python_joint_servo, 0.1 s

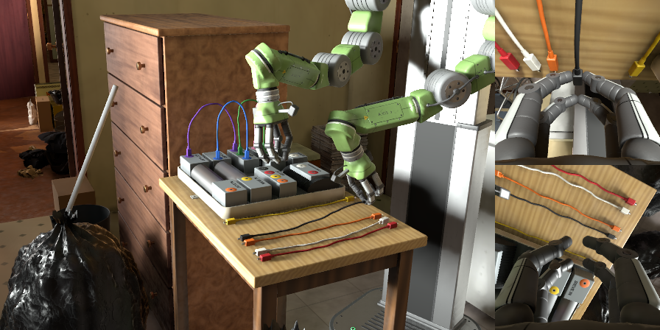R joints 0 6 54 47 62 -136 51, 563 -150 203, -2 18 -98, 100 6 0, 13, tips 19 -14 147, 18 15 146, -18 15 147, -18 -15 147. L joints -38 -12 62 29 57 -133 157, 294 -14 54, -44 17 -88, -36 -93 0, 9, tips 18 12 146, 18 -13 146, -18 -6 144, -18 7 144. Torso joints 812. Base. Camera 1618 746 636, -69 -65 -31, -69 72 0
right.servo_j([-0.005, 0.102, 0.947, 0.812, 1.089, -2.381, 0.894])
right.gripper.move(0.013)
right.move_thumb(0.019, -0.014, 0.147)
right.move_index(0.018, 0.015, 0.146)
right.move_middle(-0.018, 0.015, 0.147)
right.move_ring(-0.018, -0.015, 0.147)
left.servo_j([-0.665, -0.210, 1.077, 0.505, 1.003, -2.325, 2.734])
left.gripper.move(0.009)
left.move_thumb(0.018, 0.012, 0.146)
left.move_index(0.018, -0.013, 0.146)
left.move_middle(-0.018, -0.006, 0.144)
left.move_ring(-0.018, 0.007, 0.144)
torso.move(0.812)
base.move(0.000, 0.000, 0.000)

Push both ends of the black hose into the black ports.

right.servo_j([-0.053, 0.229, 0.760, 0.818, 0.946, -2.306, 0.614])
right.gripper.move(0.014)
right.move_index(0.018, 0.015, 0.147)
right.move_middle(-0.018, 0.014, 0.147)
right.move_ring(-0.018, -0.014, 0.147)
left.servo_j([-0.697, -0.484, 1.275, 0.730, 0.947, -2.299, 2.763])
left.gripper.move(0.000)
left.move_thumb(0.018, 0.000, 0.141)
left.move_index(0.018, 0.003, 0.139)
left.move_middle(-0.018, 0.004, 0.140)
left.move_ring(-0.018, -0.003, 0.140)
